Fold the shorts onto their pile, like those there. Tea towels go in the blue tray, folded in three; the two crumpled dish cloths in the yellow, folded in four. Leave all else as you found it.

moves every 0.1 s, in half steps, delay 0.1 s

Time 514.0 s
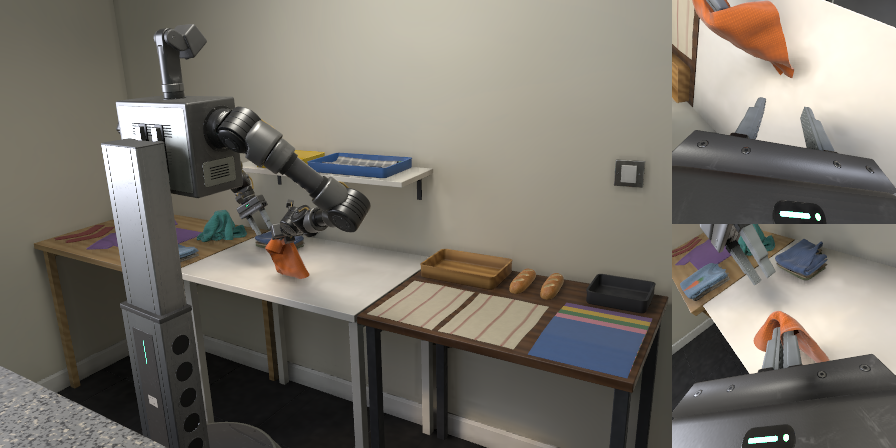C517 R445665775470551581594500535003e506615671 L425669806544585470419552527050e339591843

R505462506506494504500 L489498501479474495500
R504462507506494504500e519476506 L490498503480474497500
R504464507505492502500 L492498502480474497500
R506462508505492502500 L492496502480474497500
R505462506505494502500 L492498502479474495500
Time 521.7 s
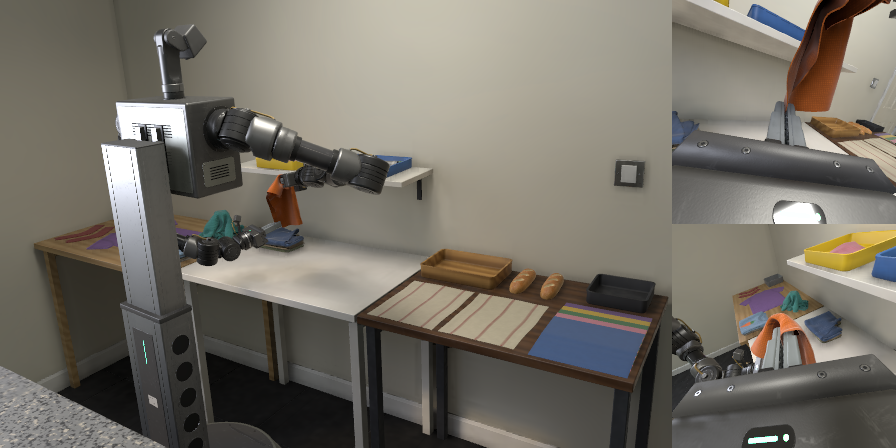C517 R450615781444524579581500558003e521590673 L442657793583476551552499415002e326648762

hold
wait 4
R501500497 L496496504498504505500
R503502496 L490494507495508512500
R504506496497498499500 L485490510494512519500
R505508497 L481488512492514524500
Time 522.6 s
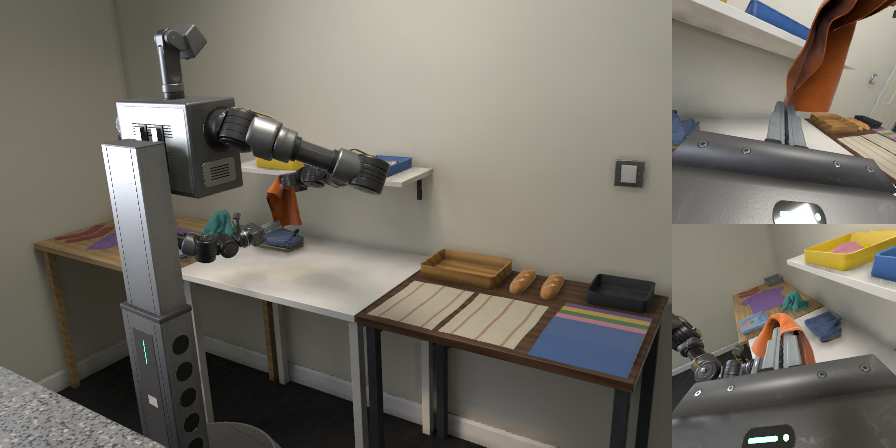C517 R450615781444524579581500558003e521590672 L441656794585481549550500413002e324648765

R507508496496500497500 L479484513489518528500
R507508496496500497500 L478484514489518530500
R508508494496500497500 L476482514489520532500
R508508494496500497500 L478482514488522533500
R508510494496500497500 L479480511488522533500e465456594
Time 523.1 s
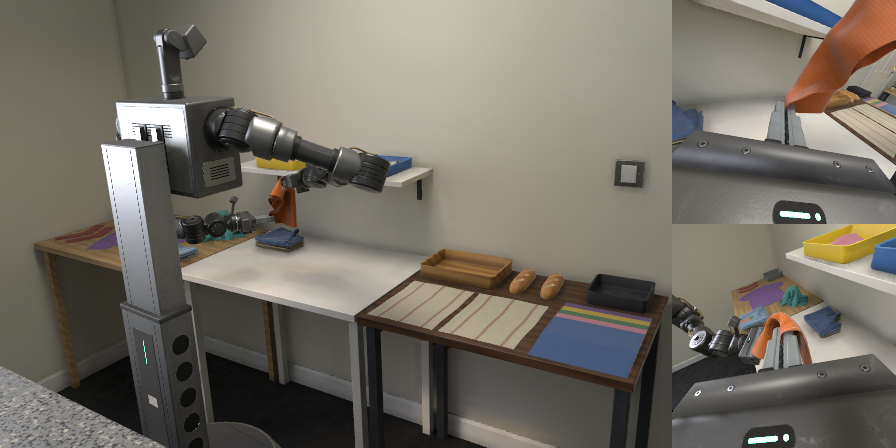C517 R452617780444528578581500559003e522589671 L436653797593507536536503407002e311643780

R509510495496500497500 L480478510486522534500
R509510495 L485478505488520533500
R506510495497498499500 L488478504489520532500
R506510495497498499500 L493476499493518530500
R506510495497500499500 L496472497497520530500
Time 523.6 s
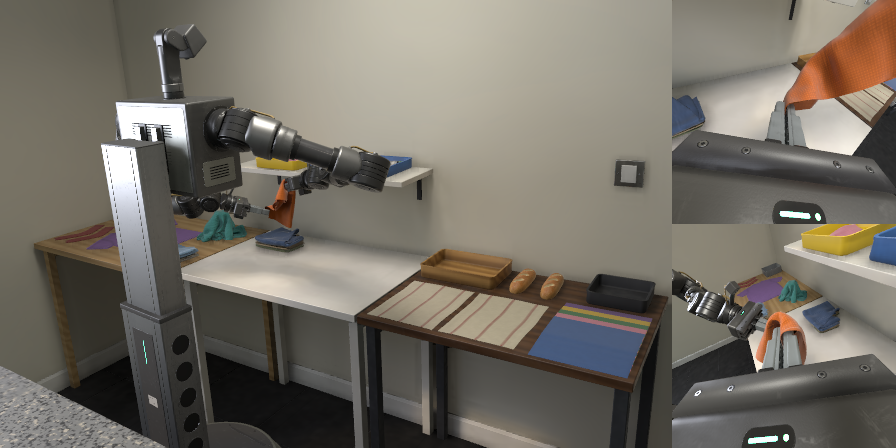C517 R453620778444530577581500559003e522588670 L432647798592536518519501402002e305631802

R504512496 L498470496499520530500
R504514496497500499500 L499468498499520530500
R504514496 L499466498499520530500
R504514496499500498500 L500464500499520530500
R504514496499500498500 L498464501500520531500
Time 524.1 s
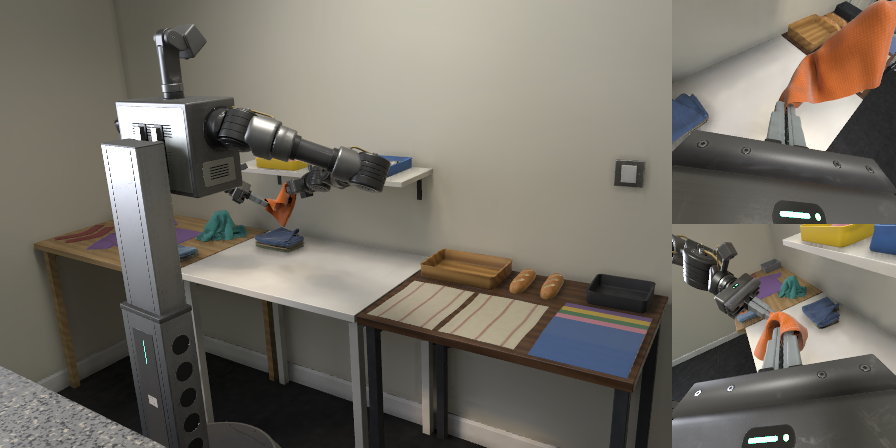C517 R455623777444532576581501559003e522588669 L431639798582557504503503400002e316613828

R506512495 L496464502500518531500
R505512493499500498500 L496464502500518531500
R504512494 L496466500498518532500
R502512495497500499500 L496468497498518532500
R503512496497500499510 L496470497499518530500
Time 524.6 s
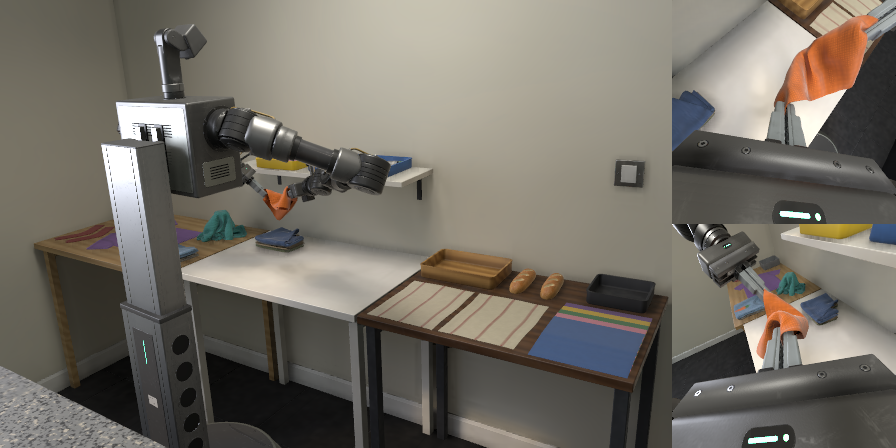C517 R456626776445533576581500559003e522589668 L430630799566575493487502401002e337585845

R504510496500500500507 L498472496503518528500e563418513
R505510493500498500515 L498474496505518529500e564414508
R505508493 L502474495507518528500e566404502
R505508493500498500517 L504476494507518528500e566408493
R505508493e500498496 L505476493508518525500e563408488
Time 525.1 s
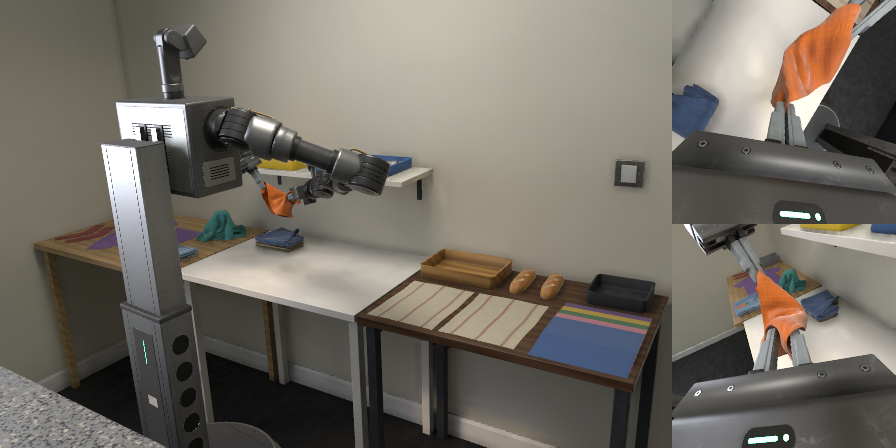C517 R457628775444534576581500559024e521589667 L430624798545588488472501404002e353564848

R505508493500500500509e502496495 L505476493508516525500e563414482
R507510492 L505478493507516523500e556418478
R511510490500498500510 L505480493507516523500e557420471
R516516483503498501500 L506484495509514522500e555424468
R521522476504498503500 L506484495510514520500e552430465
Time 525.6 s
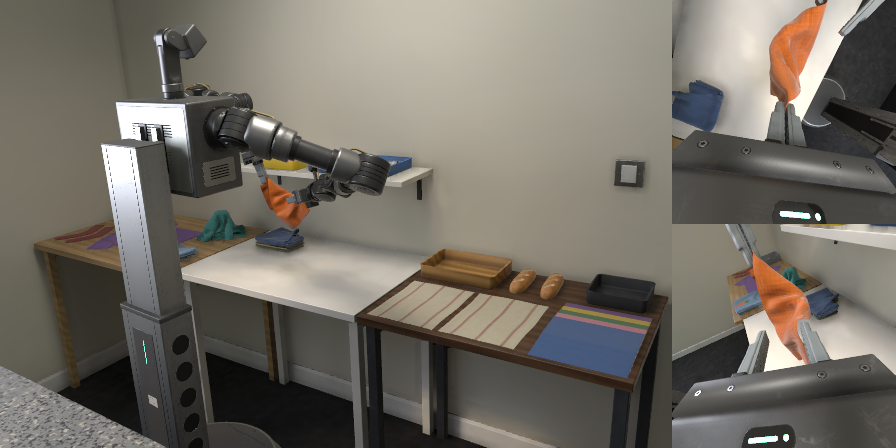C517 R459631773443534575580500560045e522588665 L431619797524596490459501409002e368543844

R527528469507498505500 L508484494510512520500e551442463
R532532466508498507500 L507486492509512518500e546448463
R528538466508498507500 L505488493509512518500e546450459
R520542474510498506505 L506490495509512518500e547456456
R508550485511498508500 L506490495512510519500e548458453
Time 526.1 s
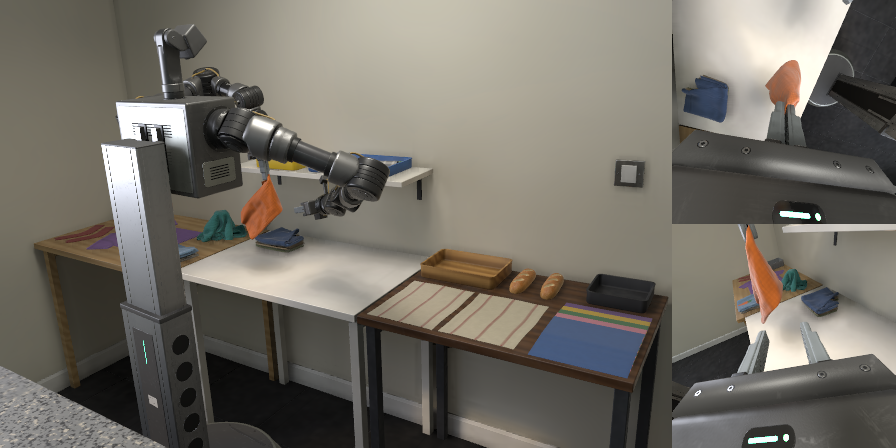C517 R466638765441527576579500561045e520590657 L433615795508600496450501414002e380528834

R501560493511500508500 L508490494512508519500e551456445
R498572496512500510500 L508492494512508519500e551458441
R496578497512498510500 L508492494512508519500e550462439
R496580497512498510500 L508492494513506518500e548464435
R496576497511500508500 L508492494513506516500e545472439
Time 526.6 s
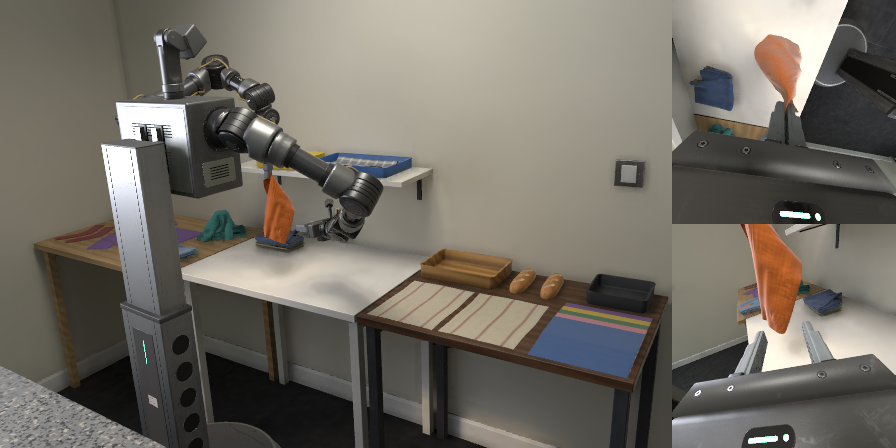C517 R466655763438514577578500563050e515600659 L435613793492600506444500417002e392518821

R496564497508500507500 L506496495509506513500e535486453
R497548499506500504500 L504496496507504510500
R498528501504500503500
L500498500501502502500
hold
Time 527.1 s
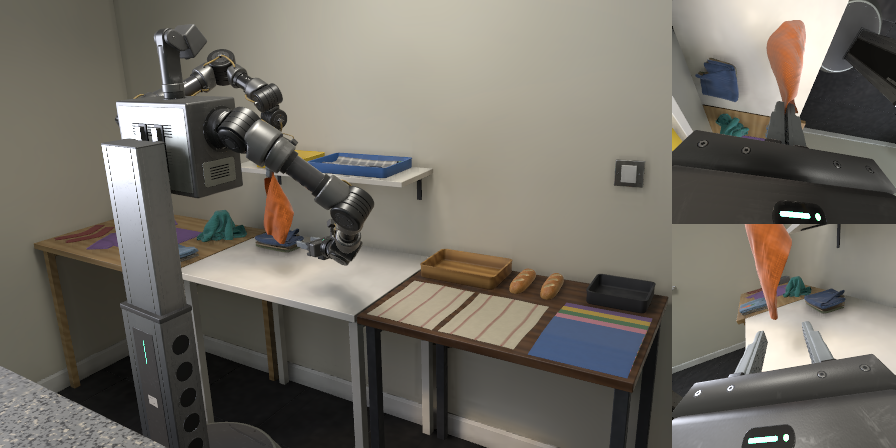C517 R466667763437507578578500563050e508611663 L436612792484598513441501419002e400514810

hold
hold
hold
hold
hold
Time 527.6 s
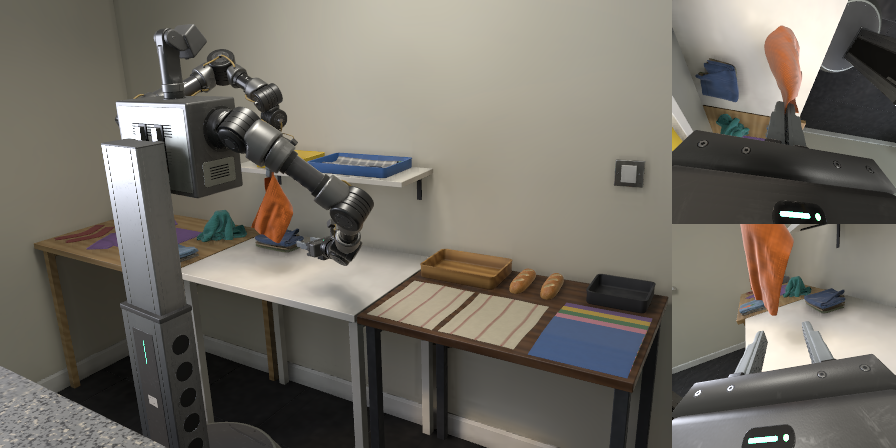C517 R466667763437507578578500563050e508612663 L436612792484598513441500419002e400514810

hold
hold
hold
hold
hold
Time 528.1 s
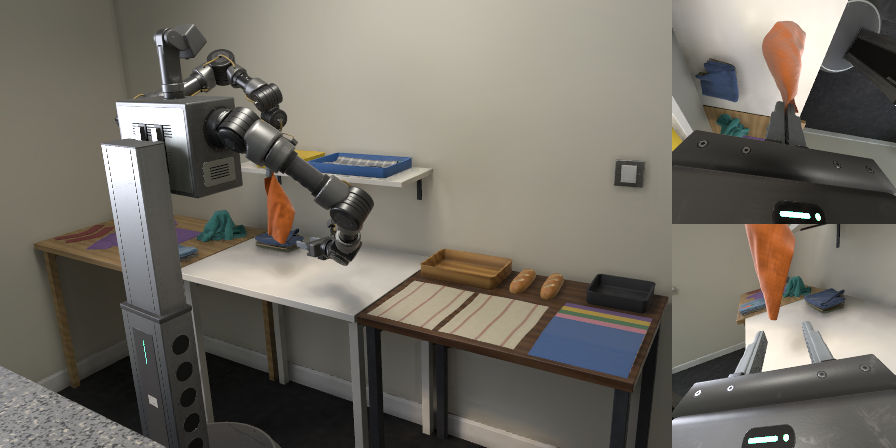C517 R466667763437507578578500563050e508611663 L436612792484598512441500419002e400514811

hold
hold
hold
hold
hold
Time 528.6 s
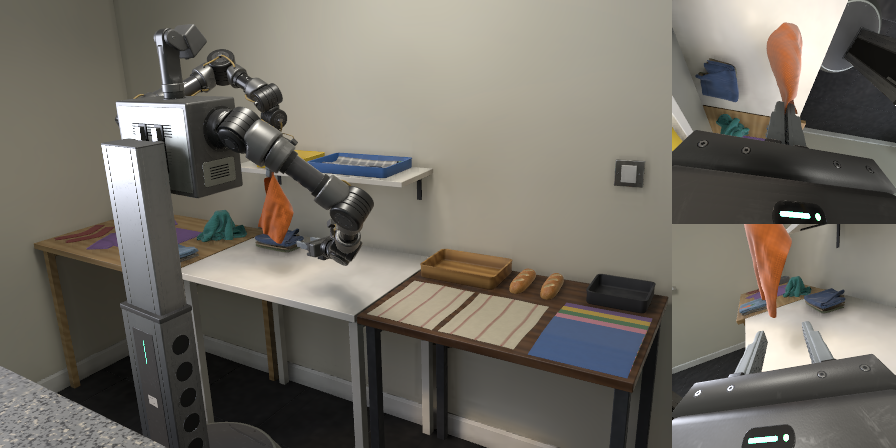C517 R466667763437507578578500563050e508611663 L436612793484598512441500419002e400514811

hold
hold
hold
hold
hold
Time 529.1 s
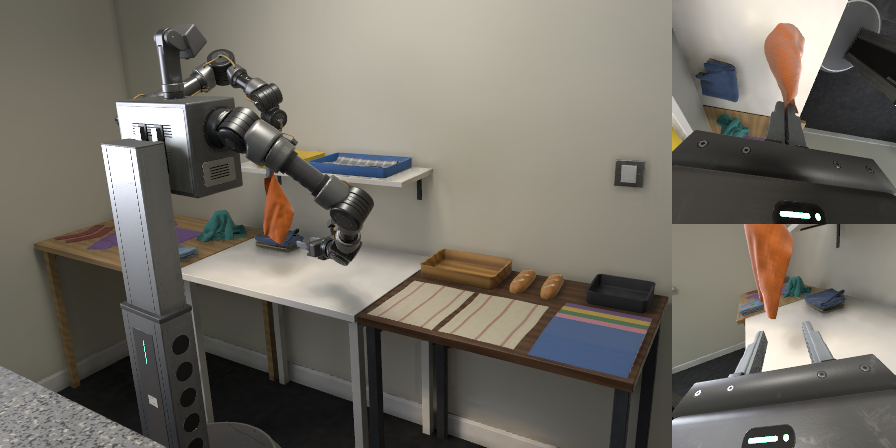C517 R466667763437507578578500563050e508611663 L436612792484598512441500419002e400514811

hold
hold
hold
hold
hold
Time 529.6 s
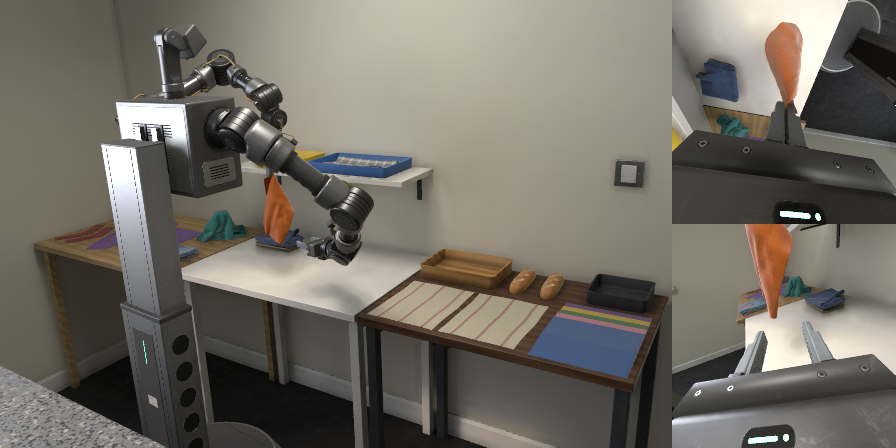C517 R466667763437507578578500563050e508611663 L436612792484598512441500419002e400514811

hold
hold
hold
hold
hold
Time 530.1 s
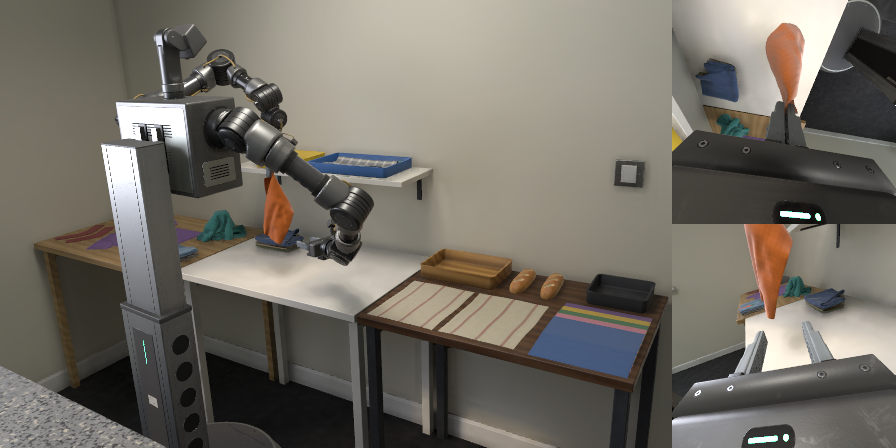C517 R466667763437507578578500563050e508611663 L436612792484598512441500419002e400514811

hold
hold
hold
hold
hold
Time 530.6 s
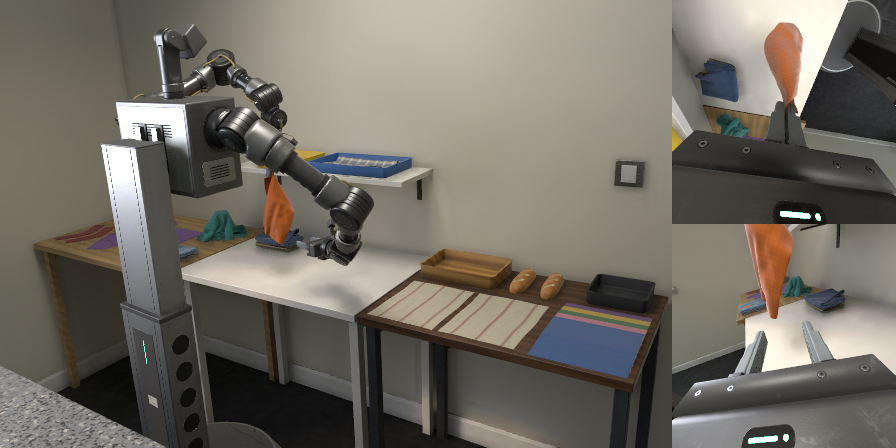C517 R466667763437507578578500563050e508611663 L436612792484598512441500419002e400514811

hold
hold
R500498500499500498490 L498500501500506500500
R501498502499498498500 L498500501500512500500
R500496504 L498500501500518500500
R500496504497496499500 L498500501500522500500
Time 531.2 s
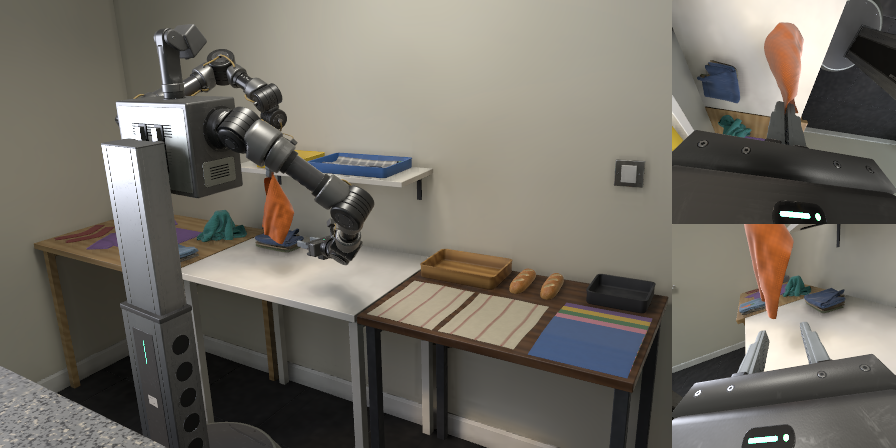C517 R466667763437508577578500563040e508611663 L436612793484598513438500422002e400514810

R500496504496496497500 L498500501500526500500
R503494505496496497500 L498500501500528500500
R501494506498496496500 L498500501500530500500
R501494506498496496500 L496500502500534500500
R501494506496496497500 L496500502500536500500
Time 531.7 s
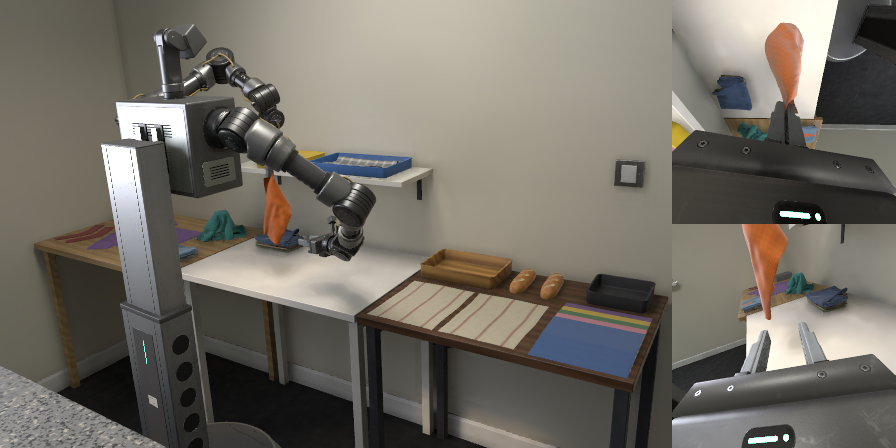C517 R466666764435510575576500566040e510609665 L436612793487598516422500437002e400513810

R502494508496494497500 L498498501500536500500
R502492508496494497500 L498498501500536500500
R502492508496494497500 L499500503500538500500e495486494
R501494506496496497500 L496500502500540500500
R501494506496496496500 L498500501500540500500
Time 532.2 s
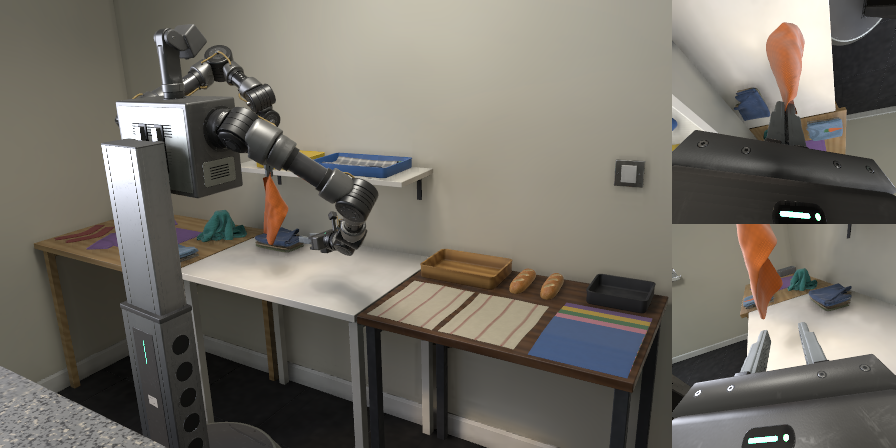C517 R467664766432514572573500569040e512607668 L435612793493598519407500464002e398510810

R501492506496494496500 L498498501500538500500
R502492508497494495500 L498500501500536500500
R500492509498494496500 L498500501500536500500
R499494507496496497500 L498500501500536500500
R499494507496496497500 L498500501500534500500
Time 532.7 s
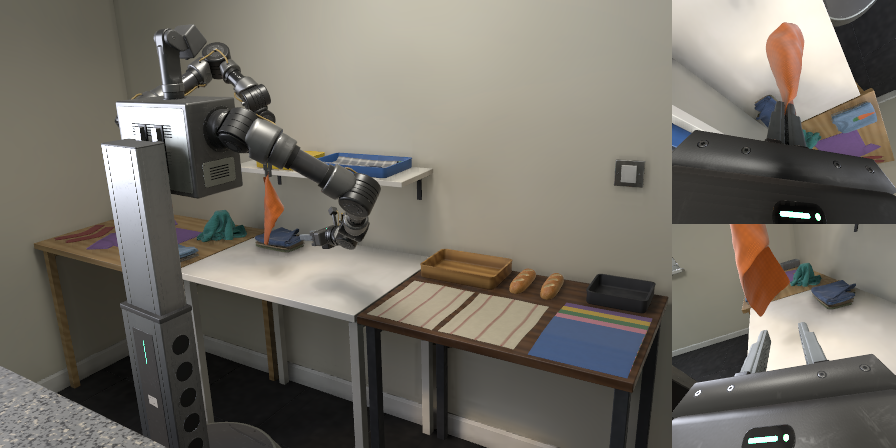C517 R467663768429518568570500572040e514604671 L435612793499598521400500496002e396508810

R499494507496496497500 L498500501500532500500
R499492507498494496500 L499500503500532500500
R499492507498494496500 L497498504500532500500
R497492508498494496500 L496500502500532500500e489490505
R497492508496494497500 L498500501500532500500
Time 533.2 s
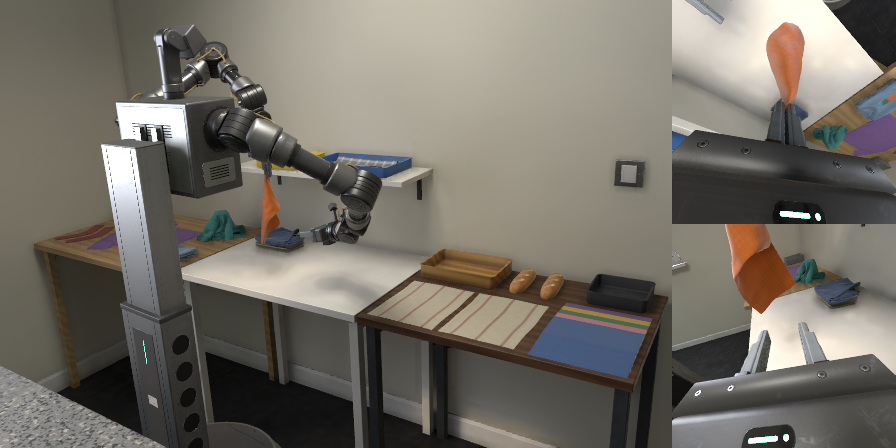C517 R467661770427522565567500575040e516601673 L435612794505598520403500524002e394508812

R497490508496494497500 L498500501500532500500
R497492508496496497500 L498498501500534500500
R498492510498496496500 L498498501500532500500
R497492508498494496500 L498500501500532500500
R497492508498494496500 L498500501500532500500
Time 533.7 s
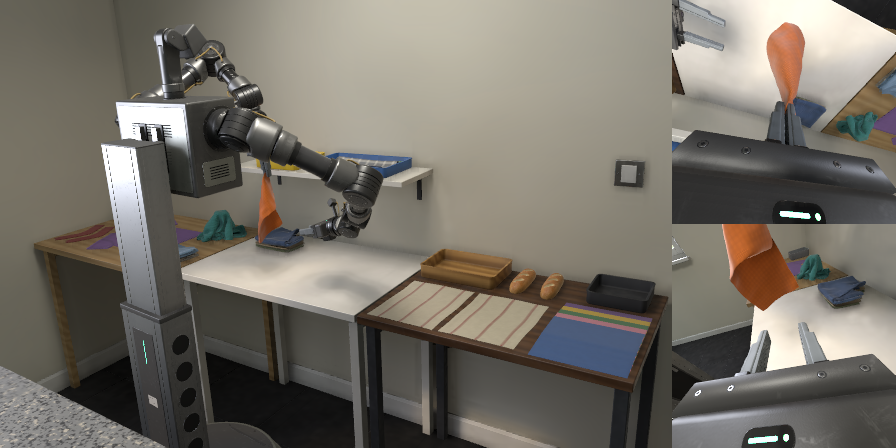C517 R466659772425525561563500577040e517599677 L434612794510598518413500550002e391506814

R496492509498494496500 L496500502500532500500
R496492509496494497500 L498500501500532500500
R496490509496494497500 L498500501500532500500
R496492509498496496500 L496500502500532500500
R496494509498496496500 L496500500500532500500e483496511
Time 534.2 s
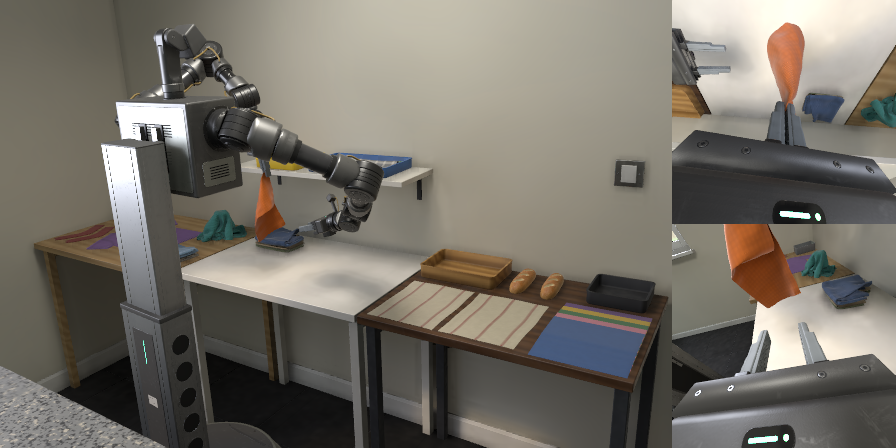C517 R466657774423528557559500581040e518596681 L434612794515598515430500571002e388507817

R496494509498496496500 L497500499500532500500
R495496507496494497494 L498498501500532500500
R495496507496494497500 L498498501500534500500
R494496510498496496500 L498500501500534500500
R492496511498496496500 L498500501498536501500
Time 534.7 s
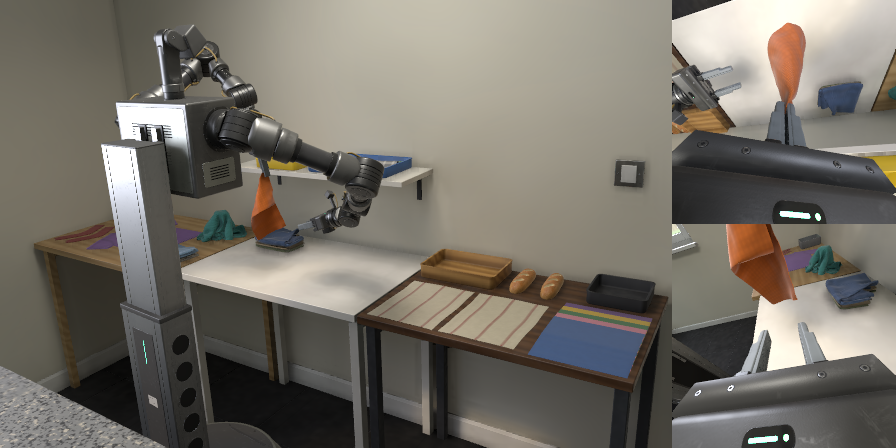C517 R465656776421531553556500583034e519594685 L433612795518598510452499588002e385507820

R491496509498494496500 L498500501498536501500
R492494511498494496500 L498500501500538500500
R490496512498494496500 L498500501500538500500e484500513
R490496512498494496500 L497500499500540500500
R490496512498494496500 L498498501499540498500
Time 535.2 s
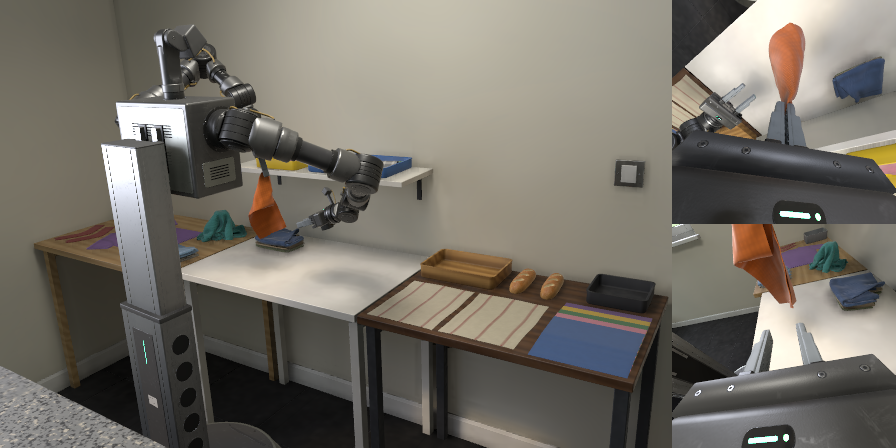C517 R462655779420534549552500585034e519593689 L433612795520598504482500598002e381508824

R490496512498496496500 L498500501499538498500
R488498511498496496500 L498500501500538500500
R489498510498494496500 L496500502500536500500
R491496509498494496500 L498498501500534500500
R491496509498496496500 L498500501500532500500e493498504
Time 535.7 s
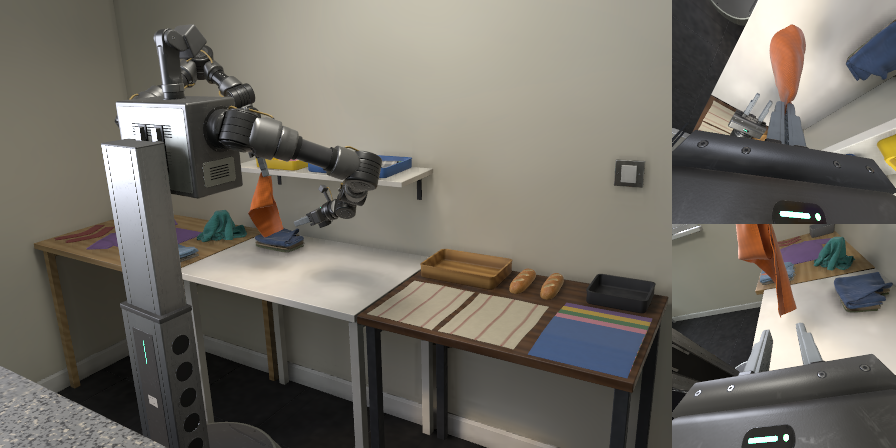C517 R460654781419538545548500588034e518591694 L433612795521598497515500599002e377509827

R489498510498496496500 L498500501500530500500
R493498508498496496500 L498500501500526500500
R495498507 L498500501500522500500
R494498505499498498500 L498500501500518500500
R496498504 L500498500500514500500
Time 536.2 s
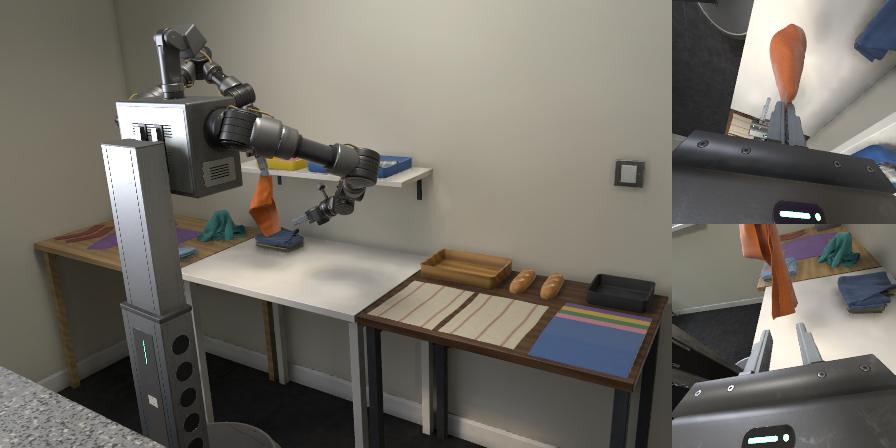C517 R458653784419540542545500589034e518589698 L432612795519598492538500593002e375509828

L500498500500508500500
R500500500
hold
hold
R494502496500506500496
